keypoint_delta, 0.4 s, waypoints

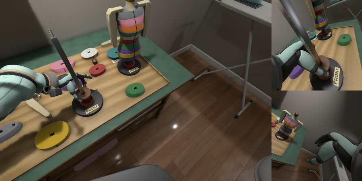R 286 44 311, -5 99 16, -32 -17 93, 51, tips 13 8 104, 18 71 105, 3 71 105. L -178 411 275, 42 91 -3, -15 4 -99, 73, tips 14 5 104, 19 -101 99, 1 -60 104. Base. Head -14 43. Camera 508, 5 82 56, 100 -6 0

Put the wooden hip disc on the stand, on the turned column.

R500500500502500496499499504t500500500i500500500m500501500 L496490500498501493501500508t500508498i500493494m500485501 B500500500
